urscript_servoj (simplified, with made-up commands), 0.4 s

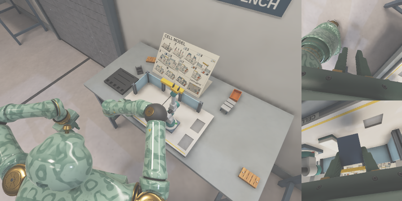R joints 119 -1 -118 87 -146 111 92, 596 -53 78, 55 -47 -69, 63 78 -3, 43. L joints 118 58 -85 137 149 -119 15, 363 215 156, 0 0 -100, 96 -26 0, 20. Torso joints 218. Base. Camera 91 -286 909, 55 16 -82, 18 -98 -7
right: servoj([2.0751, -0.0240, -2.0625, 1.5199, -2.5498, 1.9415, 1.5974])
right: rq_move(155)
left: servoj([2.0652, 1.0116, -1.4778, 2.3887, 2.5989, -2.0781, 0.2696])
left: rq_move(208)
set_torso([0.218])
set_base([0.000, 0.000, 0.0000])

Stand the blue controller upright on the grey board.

right: servoj([1.9718, -0.1666, -2.1663, 1.2865, -2.6414, 1.7604, 1.5855])
right: rq_move(180)
left: servoj([2.0636, 1.0136, -1.4767, 2.3895, 2.5979, -2.0767, 0.2676])
set_base([0.000, 0.000, -0.0003])
